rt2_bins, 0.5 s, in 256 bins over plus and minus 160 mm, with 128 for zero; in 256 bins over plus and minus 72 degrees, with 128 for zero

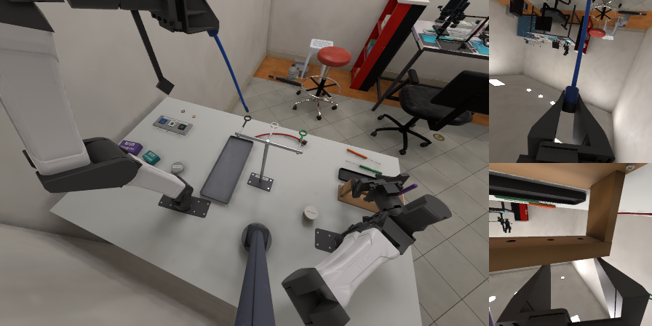R 274 -328 913, 96 23 -16, -26 93 -25, 75. L 262 174 1316, 81 -56 -19, 56 83 -5, 21. Camera -92 17 1432, 52 13 -84, 25 -97 0

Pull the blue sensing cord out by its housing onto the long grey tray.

0 128 128 128 128 128 128 0 147 157 60 135 160 149 218
